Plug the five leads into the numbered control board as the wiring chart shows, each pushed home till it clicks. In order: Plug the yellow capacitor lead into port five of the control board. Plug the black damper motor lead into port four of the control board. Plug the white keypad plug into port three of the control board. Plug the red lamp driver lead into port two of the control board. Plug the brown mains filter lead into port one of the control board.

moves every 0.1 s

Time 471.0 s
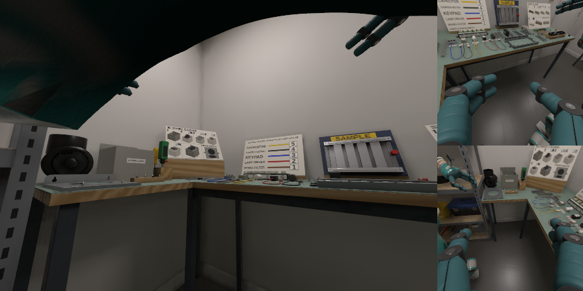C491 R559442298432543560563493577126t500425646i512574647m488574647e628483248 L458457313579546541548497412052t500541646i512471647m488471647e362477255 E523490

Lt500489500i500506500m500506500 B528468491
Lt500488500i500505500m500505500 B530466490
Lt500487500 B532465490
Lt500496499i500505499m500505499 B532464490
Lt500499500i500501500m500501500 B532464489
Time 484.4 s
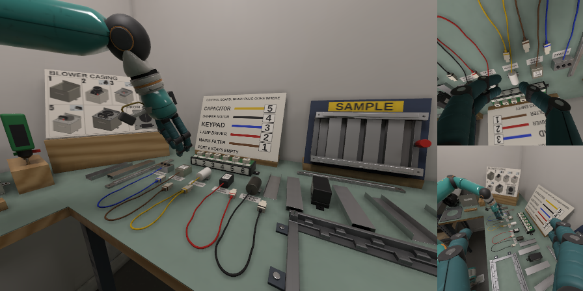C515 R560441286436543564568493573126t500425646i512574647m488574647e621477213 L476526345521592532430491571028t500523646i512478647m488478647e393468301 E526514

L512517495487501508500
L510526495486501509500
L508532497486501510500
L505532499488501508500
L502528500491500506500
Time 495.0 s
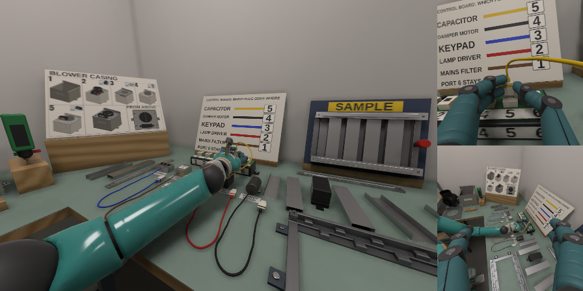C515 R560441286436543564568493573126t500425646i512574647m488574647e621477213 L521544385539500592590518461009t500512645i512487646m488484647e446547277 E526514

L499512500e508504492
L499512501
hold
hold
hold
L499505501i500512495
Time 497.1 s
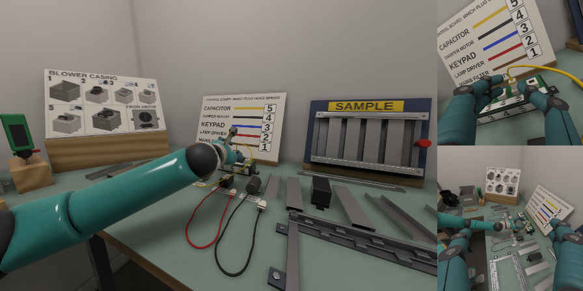C515 R560441286436543564568493573126t500425646i512574647m488574647e621477213 L516536373538519590573554458021t500520645i512481647m488481646e428540286 E526514

L502489480497511542500e485459538
L503490478497513542500e492458535
L505491475497516541500e499458531
L507491473496519539500
L509493471495521538500
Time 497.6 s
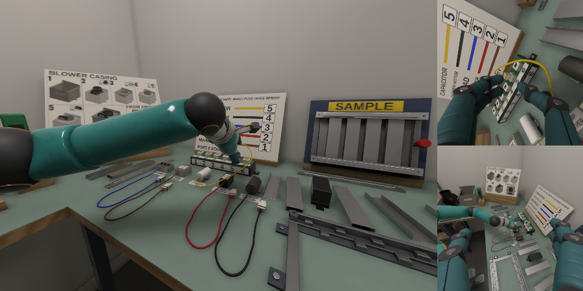C515 R560441286436543564568493573126t500425646i512574647m488574647e621477213 L517532361534550579503584445021t500520645i512481647m488481646e425519303 E526514

L510496471495523537500
L510498471495525535500
L511500471494527533500
L511502472493529532500
L511504473492531530500
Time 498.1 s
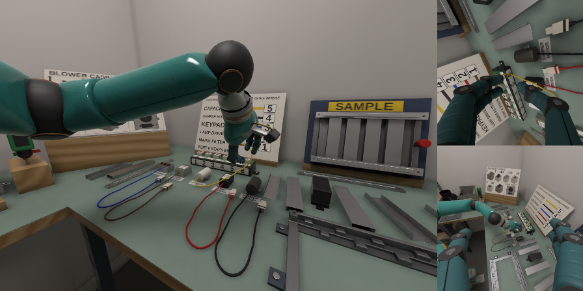C515 R560441286436543564568493573126t500425646i512574647m488574647e621477213 L522532344525577559429556457021t500520645i512481647m488481646e434502312 E526514

L511507475491533528500
L510510477490534526500
L509511481490535523500
L508512484489537520500
L506513488488538518500
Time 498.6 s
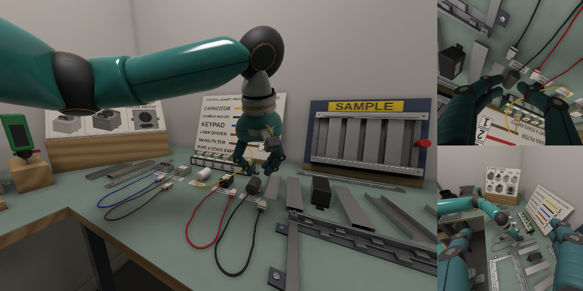C515 R560441286436543564568493573126t500425646i512574647m488574647e621477213 L527537332514594531401511510021t500520645i512481647m488481646e444493314 E526514

L505513492488538516500
L504512495488535513500
L503511497489530510500
L501510499492522506500
L501508499495514503500
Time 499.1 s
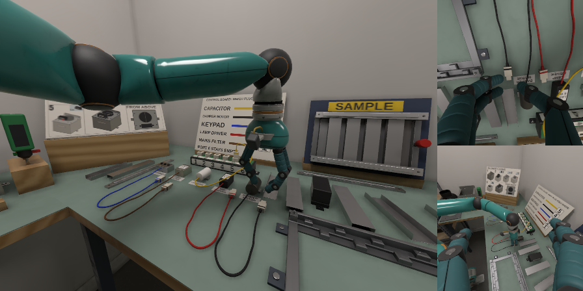C515 R560441286436543564568493573126t500425646i512574647m488574647e621477213 L528544329503600506422498563021t500520645i512481647m488481646e453491313 E526514

L500505500497507501500
L500502500
hold
hold
L499513496501498500500t500504500i500496500m500496500
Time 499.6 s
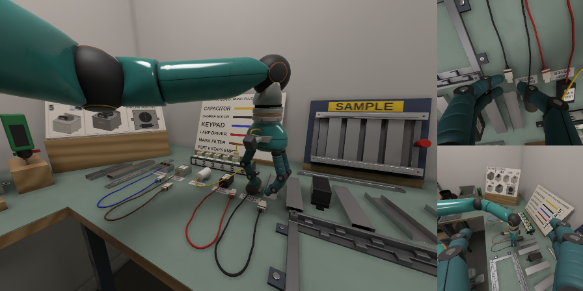C515 R560441286436543564568493573126t500425646i512574647m488574647e621477213 L528545328502600504426499568022t500520645i512481647m488481646e453492313 E526514

L498524493501497500500
L498525495t500503500m500497500
L499518499
L500513500
L500510500
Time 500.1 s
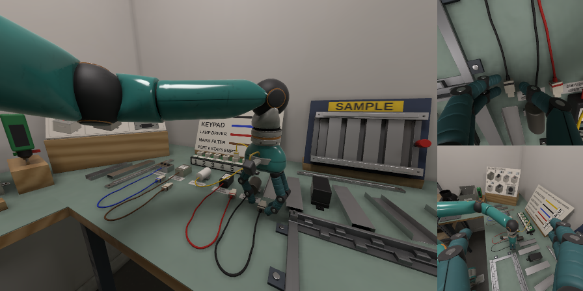C515 R560441286436543564568493573126t500425646i512574647m488574647e621477213 L528556327502600504425499566029t500524645i512477647m488478646e452497312 E526514

L500506500
L500503500
hold
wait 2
Lt500495500i500505500m500505500
hold
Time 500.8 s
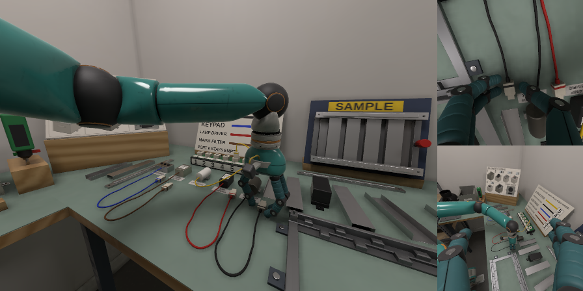C515 R560441286436543564568493573126t500425646i512574647m488574647e621477213 L528557327502600504425499566025t500522645i512479647m488479647e452498312 E526514

Lt500495500i500505500
Lt500495500i500505500m500505500
Lt500495500i500505500m500505500
Lt500495500i500505500m500505500
Lt500498500i500505500m500502500
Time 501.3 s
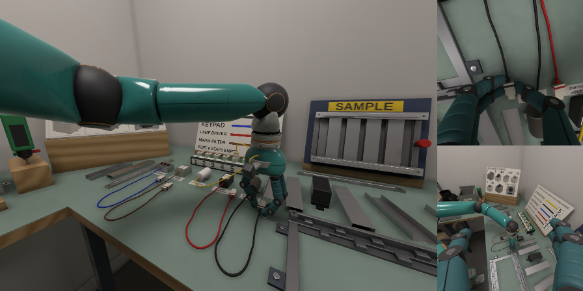C515 R560441286436543564568493573126t500425646i512574647m488574647e621477213 L528557327502600504425499566013t500515646i512486647m488485647e452498312 E526514

Lt500499500i500501500
Lt500493497i500504498m500505498
Lt500487494i500509496m500510496
Lt500483493i500512495m500513495
Lt500484493i500512495m500513495
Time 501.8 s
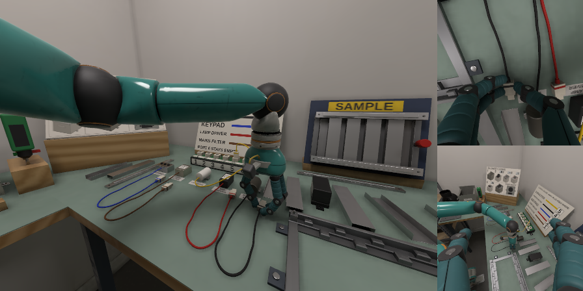C515 R560441286436543564568493573126t500425646i512574647m488574647e621477213 L528557327502600504425499566010t500514645i512487646m488485647e452498312 E526514

hold
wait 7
L500499500
L500497500
L500492500
L500487500
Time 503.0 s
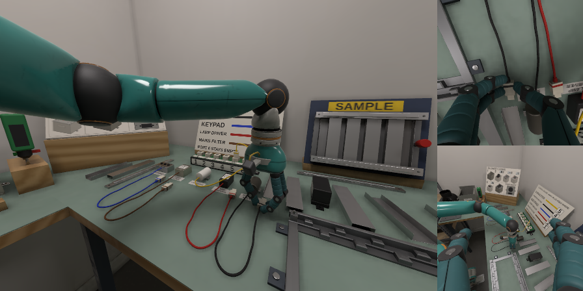C515 R560441286436543564568493573126t500425646i512574647m488574647e621477213 L528555327502600504425499566010t500513645i512487646m488485647e452498312 E526514

L500482500e500487503
L500479500
L500482500
hold
hold
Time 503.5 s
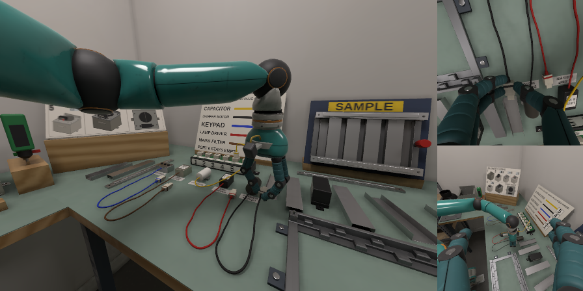C515 R560442286436543564568493573126t500425646i512574647m488574647e621477213 L528548327502600504425499566010t500513645i512487646m488485647e452493313 E526514

hold
L500495501502496499500
L500491501504490498500
L499488502507482495500
L497487504510474492500
L496485507511468488500
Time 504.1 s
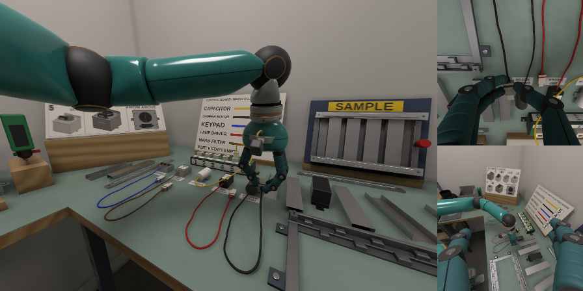C515 R560441286436543564568493573126t500425646i512574647m488574647e621477213 L528544328506599513413499549010t500513645i512487646m488485647e448492314 E526514

L495484510511464485500
L493484516511463482500
L492484521511463480500
L490486526509465478500
L489487531508466476500
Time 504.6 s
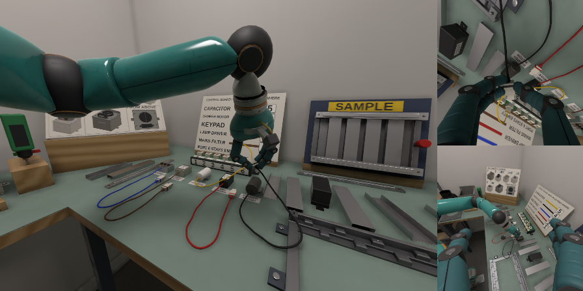C515 R560441286436543564568493573126t500425646i512574647m488574647e621477213 L524534338520588544407531482009t500513645i512487646m488485647e438495314 E526514

L488489535508467474500
L488491536507469471500
L487494538506471469500
L487496539506472468500
L487498540505474467500e483526488
